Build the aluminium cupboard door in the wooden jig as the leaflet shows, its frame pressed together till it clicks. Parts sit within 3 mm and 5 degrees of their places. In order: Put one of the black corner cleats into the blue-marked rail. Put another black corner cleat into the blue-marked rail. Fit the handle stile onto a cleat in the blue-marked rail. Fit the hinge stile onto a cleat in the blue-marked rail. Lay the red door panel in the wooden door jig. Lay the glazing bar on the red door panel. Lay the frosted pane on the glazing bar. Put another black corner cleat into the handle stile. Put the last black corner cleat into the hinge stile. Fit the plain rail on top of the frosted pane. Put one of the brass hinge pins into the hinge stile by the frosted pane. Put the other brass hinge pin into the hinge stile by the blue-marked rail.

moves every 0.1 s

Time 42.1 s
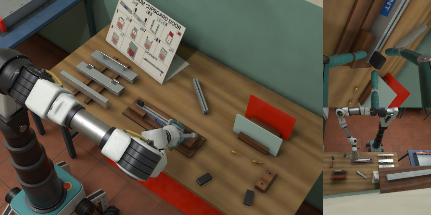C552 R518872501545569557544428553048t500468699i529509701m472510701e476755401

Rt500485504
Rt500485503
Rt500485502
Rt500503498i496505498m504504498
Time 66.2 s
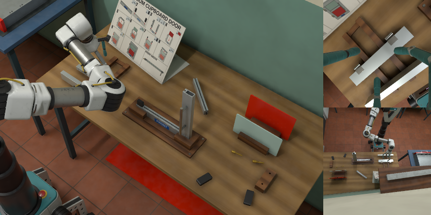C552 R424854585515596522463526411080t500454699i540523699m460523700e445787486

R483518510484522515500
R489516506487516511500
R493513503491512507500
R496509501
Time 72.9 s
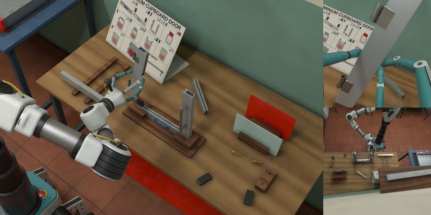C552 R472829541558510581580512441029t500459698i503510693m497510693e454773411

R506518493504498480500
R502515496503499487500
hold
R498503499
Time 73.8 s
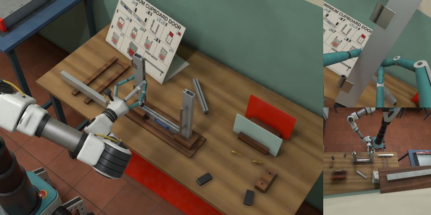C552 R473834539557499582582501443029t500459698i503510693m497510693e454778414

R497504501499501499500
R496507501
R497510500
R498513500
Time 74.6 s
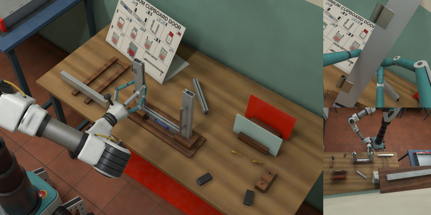C552 R473841540558500581581500442029t500459698i503510693m497510693e453782418

R498516499
R499514499
R499514499
R498516499498500501500i462470472
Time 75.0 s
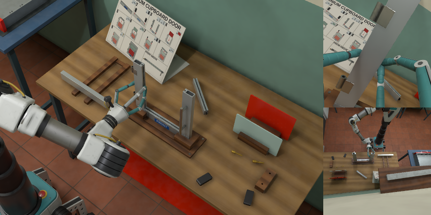C552 R473844540558498581581501442029t500459698i505510694m498510693e452785419

R499518499
hold
R498516498m533470473
Ri458470471
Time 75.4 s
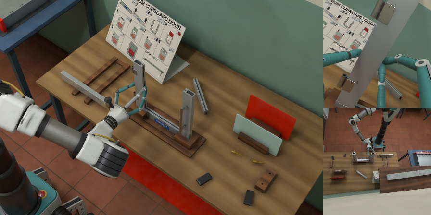C552 R473845540559498581581502442031t500459698i508511694m502511692e452786420

hold
Rm531470474
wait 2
R498506499498500500500
R499499500499500500500
R499496500
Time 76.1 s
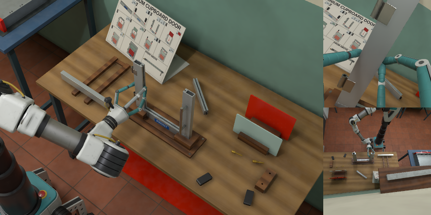C552 R473845540559498581581503441030t500459698i508511694m502511692e452786420

R499494501499500500500
R499494500
R499494500
hold
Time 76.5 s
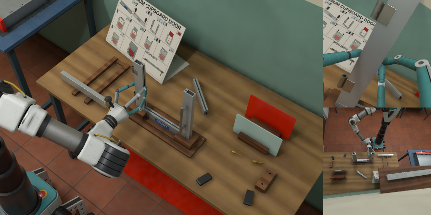C552 R473845540559499581581502441030t500460697i507511694m501511693e452785419

hold
hold
hold
R498500500
R498503500
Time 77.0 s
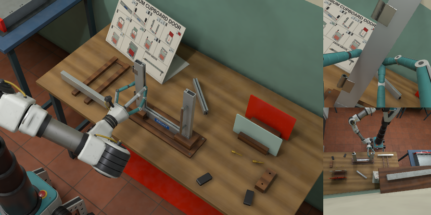C552 R473844540559498581581502441030t500460697i507511694m500511693e452785419

hold
R498502500
hold
hold
Rt500496500i523506505m472504507
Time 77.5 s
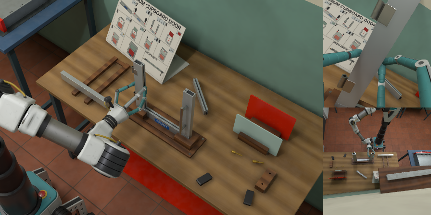C552 R473845540559498581581502441030t500460697i507511694m501511693e452786420

Rt500494500i529510506m468507508
Rt500491500i530509505m468506507
Rt500492500i529511502m466507504
Rt500499501i515507500m476510499
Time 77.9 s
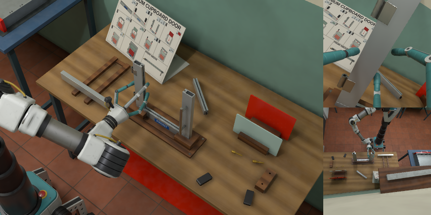C552 R473845540559498581581502441069t500453697i535520700m470517700e452786420

Ri506504499m489507498
Rt500503501i497500499m502504498
Rt500501501m506500500
Rt500500501
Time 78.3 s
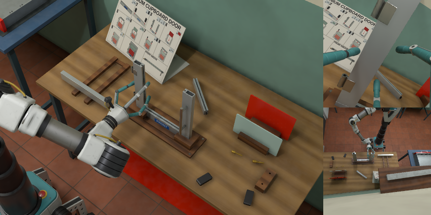C552 R473845540559498581581502441087t500454699i544525699m455525699e452786420

hold
hold
R497499497t500505500i495498500m505497500
R493499492i490495500m509495500
R487499483t500505500i495498500m504498500
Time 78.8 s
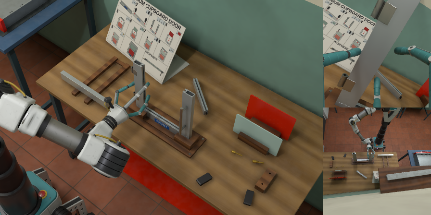C552 R473845540559498581581502441079t500456699i541523699m460523700e452786419

R480500473t500500501i496497500m505498500e499495488
R472500461t500506499i494497499m506496499
R467496453t500522495i475486494m525485493
R472476458t500539489i456474484m544474483
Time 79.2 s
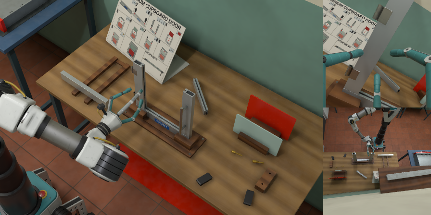C552 R466846530559499581581502441052t500466698i527516698m473515698e451784414

R481452469t500495502i506503502m494504502
R495431485501500499500t500481505
R504421497m473517508
R511417505i509506501
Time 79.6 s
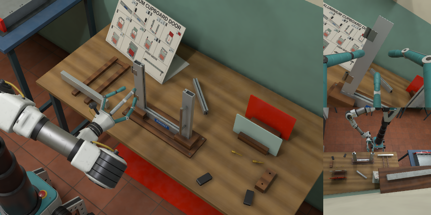C552 R462829522559499581581502441060t500463699i531518699m469518700e451773404

R515415510
R517415513
R519415515
R521416516
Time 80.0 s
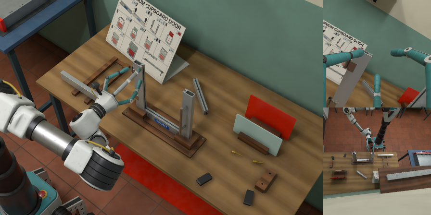C552 R468804526559498581581502441064t500462699i533519699m467519699e450759395

R523417516501500500500
R526418518502500504500
R528420518504500510500
R528427518508500522500
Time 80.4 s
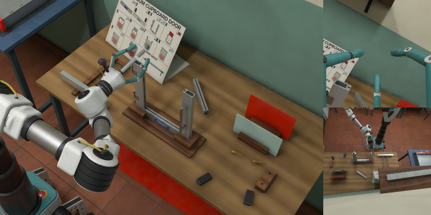C552 R475782530559499581581504441064t500462699i533519699m467519699e448749390

R527436517512501534500
R524448515516503543500
R521459513517504546500
R516472510516505543500
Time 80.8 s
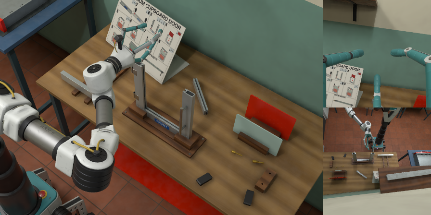C552 R485763535559510580569544443064t500462699i533520699m467519699e447745389

R512481507514505538500
R508488505510505529500
R506493503507504521500
R503496502504503512500
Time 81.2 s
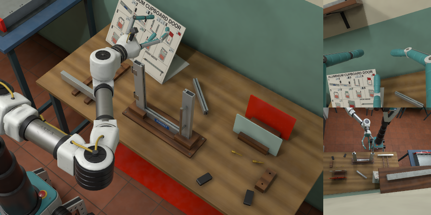C552 R489759537557520579546572449064t500462699i533520699m467519699e447745390

hold
hold
R498498500
hold
hold
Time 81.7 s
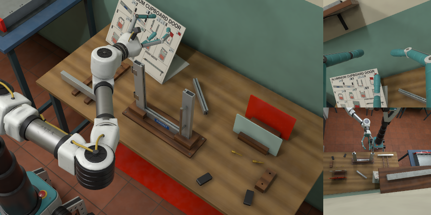C552 R490759537558521579541576449064t500462699i533520699m467519699e448745390

B501499500
B505494500
B510486500
B516477500
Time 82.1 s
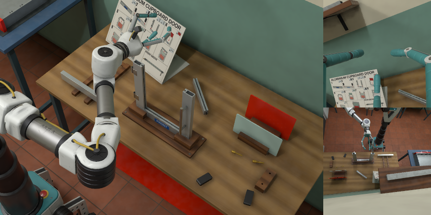C552 R491758538558521579542575449064t500462699i533520699m467519699e451745390

B522469500
B527462500
B531457500
B534452501
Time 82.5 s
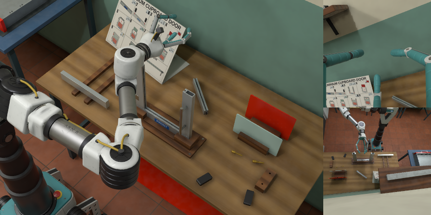C552 R511759536558521579542575449064t500462699i533520699m467519699e469745388

B537448501
B540445501
B542443500
B543441500
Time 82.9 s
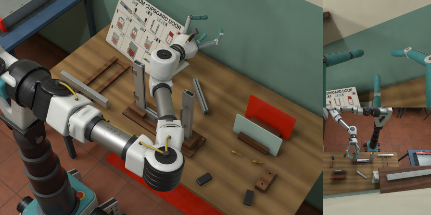C552 R535759536557521579542576449064t500462699i533520699m467519699e497745388

B542441500
B541442501
B540444501
B538448501
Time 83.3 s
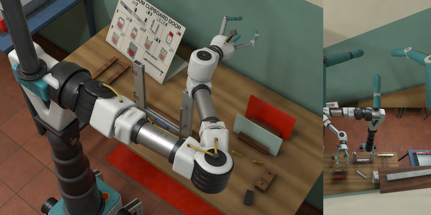C552 R569759534557521579542576450064t500462699i533520699m467519699e527745387

B535452500
B531457500
B527463500
B522469500
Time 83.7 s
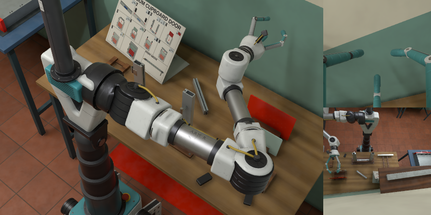C552 R591759534557521579542576450064t500462699i533520699m467519699e550745387

B517476500
B511484501
B506493500
hold
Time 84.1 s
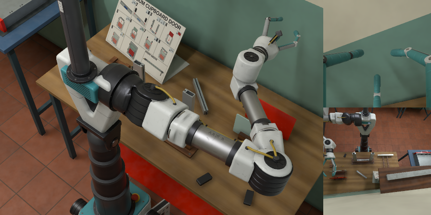C552 R601759533557521579542576450064t500462699i533520699m467519699e559746387

hold
hold
hold
hold
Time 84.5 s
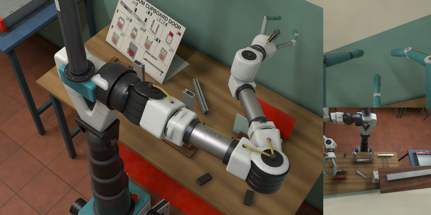C552 R599759534557521579542575449064t500462699i533520699m467519699e559746387

hold
hold
hold
hold
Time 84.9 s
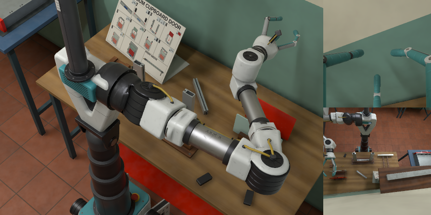C552 R600759533557521579542575449064t500462699i533520699m467519699e559745386

R500498501503502508500t500501500i499499500m501499500
R503497501506504516500t500505500i496497500m504497500
R506497502510508528500
R509499503512511537500t500504500i496498500m504498500
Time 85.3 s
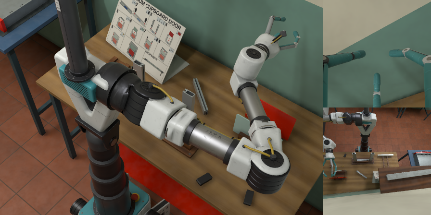C552 R601759534557526578525585454055t500466699i530517699m470517699e559745387

R509502503514514543500t500511498i486492497m514492497
R509507503515517545500t500501500i499499500m501500500
R508510502515519545500
R507514501515520545500
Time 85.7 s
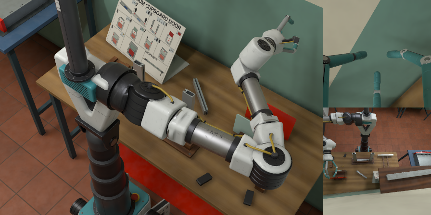C552 R605762534554539574476592469050t500468699i527515699m473516699e561747390

R507518500514522545500
R507520499514524544500
R506524499513525543500
R504526499513527542500
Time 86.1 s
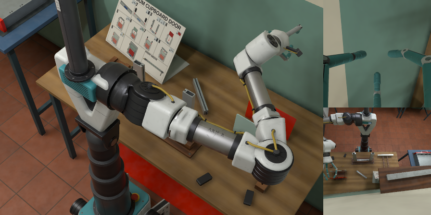C552 R607770534551552569432573495052t500468699i528516699m472516699e563748394

R504529498513528542500
R503532497512530541500
R503535496511531540500
R503537496510533539500
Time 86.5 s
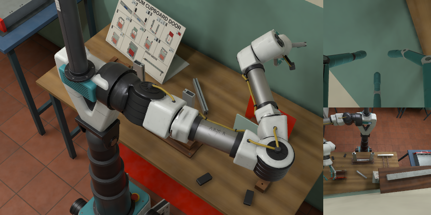C552 R608780532547563563412541524052t500468699i528516699m472516699e565750398

R502540496510534538500e504504509
R502542495509536537500e504506510
R500544494509537535500
R500546493508538534500
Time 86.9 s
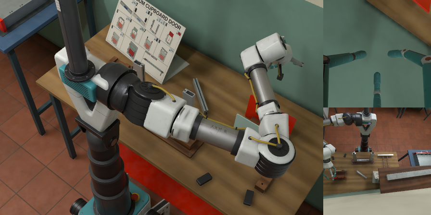C552 R609795530540575553422497563052t500468699i528516699m472516699e567752402

R499548493507539533500
R499550493507540532500
R498551493506541531500
R498553492505543530500
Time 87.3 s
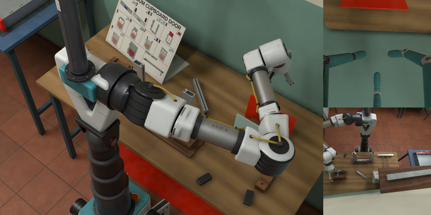C552 R609809528535582545454473585052t500468699i528516699m472516699e568757405

R497553492504544529500
R496555492503544527500
R496554491502545526500
R495553491502545524500
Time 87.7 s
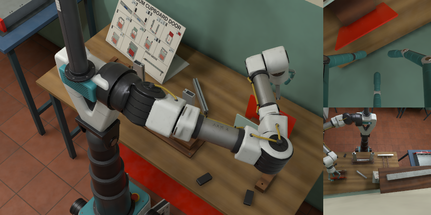C552 R608829524526591533513462592052t500468699i528516699m472516699e569762410

R495547491501542521500
R495538493500537517500
R496527495499528512500
R496517497499520509500e500506507
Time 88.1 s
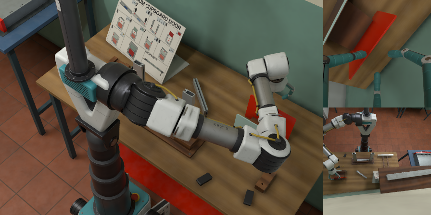C552 R606841522520595525553468579052t500468699i528516699m472516699e569768414

R497509498500512505500e500502503
Re500499501
hold
hold
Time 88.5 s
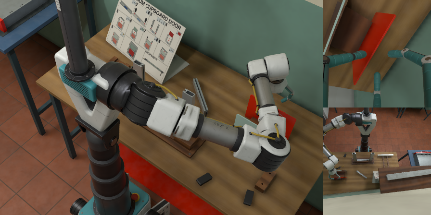C552 R606843521519595524560470574052t500468699i528516699m472516699e569768415

hold
R498499500
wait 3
R498499499
hold
hold
R502509500
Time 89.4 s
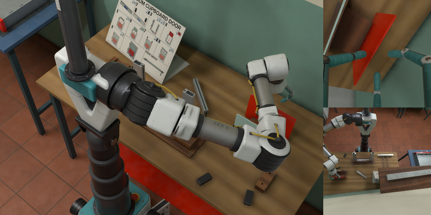C552 R606844521519595524560470574052t500468699i528516699m472516699e569768415

R504520501
R503529500
R501532499
R497529496
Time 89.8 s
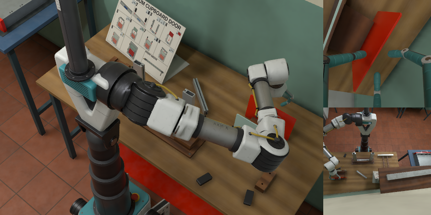C552 R607851521519595524560470574052t500468699i528516699m472516699e568771416

R494525493
R493519492500500500500
R493514492
R495508495
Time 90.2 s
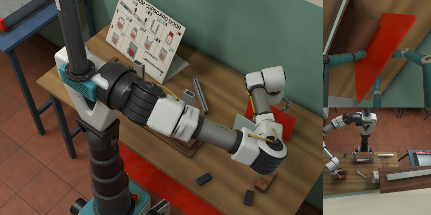C552 R606858519519595524560470574052t500468699i528516699m472516699e567773415

R496504497
hold
hold
hold
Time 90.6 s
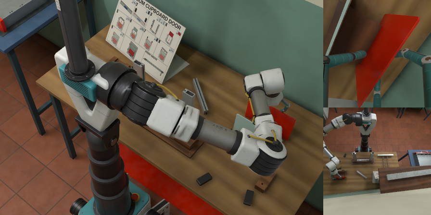C552 R605859519519595523560470574052t500468699i528516699m472516699e567773414

hold
hold
hold
hold
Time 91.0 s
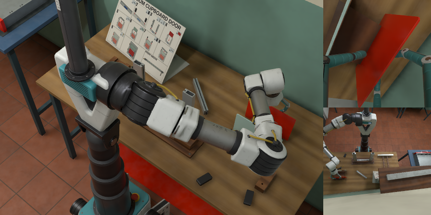C552 R605859519519595523560470574052t500468699i528516699m472516699e567773414

R499498500
hold
hold
hold
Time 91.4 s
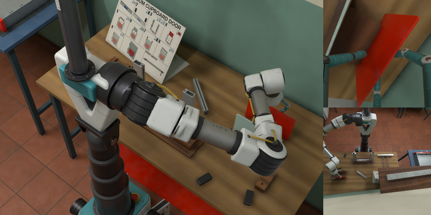C552 R605859519519595523560470574052t500468699i528516699m472516699e567773414

hold
Rt500516501i493496500m507496500
Rt500526495
Rt500527494i494497500
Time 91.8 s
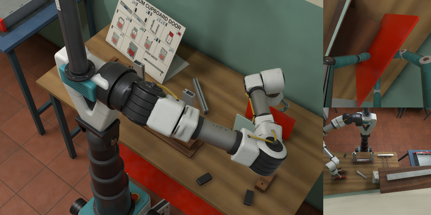C552 R605859519519595523560470574034t500483699i523513699m477514699e567773414

Rt500526492
Rt500521494
Rt500521493
Rt500522491i500496500m501495500
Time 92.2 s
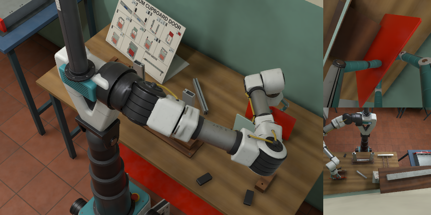C552 R605860519519595523560470574026t500505693i521516700m478516700e567773415

Rt500524488i499491499m501490499
Rt500526484i499485498m502483498
Rt500527482i499479496m502477496
Rt500527482i498473495m503472495
R499498500t500527482i496472494m506471494
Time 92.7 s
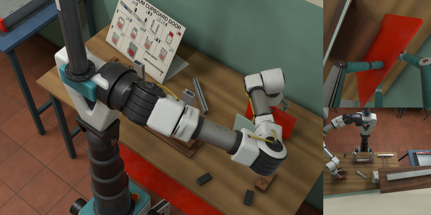C552 R605859519518596523560470575029t500508692i522517700m478517700e567773415

hold
hold
R499495499
R499491500
R499484500
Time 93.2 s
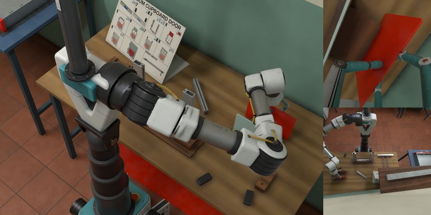C552 R605859519519595523560470574028t500507692i522516700m479516700e567773414

R499478500
R499469500
R498460501
R492448499
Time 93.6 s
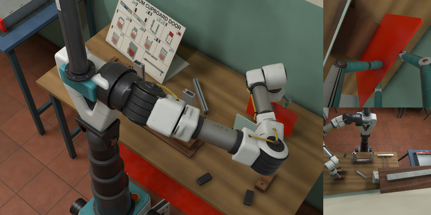C552 R605851519519595523560470574028t500507692i522516700m479516700e568770414

R485439498
R476435495
R470433494e502475488
R465435493
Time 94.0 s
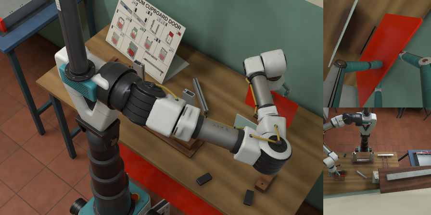C552 R601836518519595524560470574028t500507692i522516700m479516700e568764411

R462436493
R459438494
R458440495
R461445497
